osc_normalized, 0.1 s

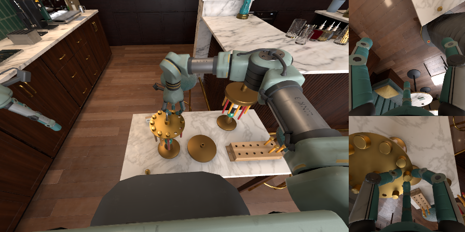R 536 -24 283, 0 -1 -100, 49 -87 1, 24, tips 0 -20 146, 17 10 146, -18 10 146. L 334 400 460, 0 0 -100, 0 -100 0, 142, tips 0 82 147, 71 -41 147, -71 -41 147. Base. Camera 103 -2 759, 64 -4 -76, -6 -100 0

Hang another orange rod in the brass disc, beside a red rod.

[0.000, 0.000, 0.069, 0.000, 0.000, 0.000, 0.62, 0.000, 0.000, 0.000, 0.000, 0.000, 0.000, 0.000, 0.000, 0.000, 0.000, 0.000, 0.000, 0.000, 0.000, 0.000, -1.00, 0.000, 0.000, 0.000, 0.000, 0.000, 0.000, 0.000, 0.000, 0.000, 0.000, 0.000, 0.000]
